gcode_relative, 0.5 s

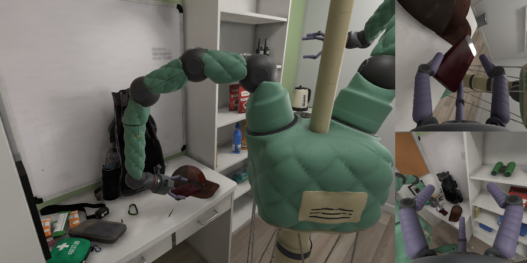R 473 -110 726, 18 98 -7, 91 -14 40, 102. L 202 449 103, 54 -65 -53, 32 -43 85, 77. Camera -683 329 706, 94 5 -34, 5 -100 0

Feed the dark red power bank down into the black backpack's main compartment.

T1 G91 G1 X0.0 Y0.0 Z0.0 A0.0 B0.0 C0.0 S102.0
T2 G91 G1 X9.2 Y16.0 Z116.8 A19.7 B-0.1 C-2.9 S37.5
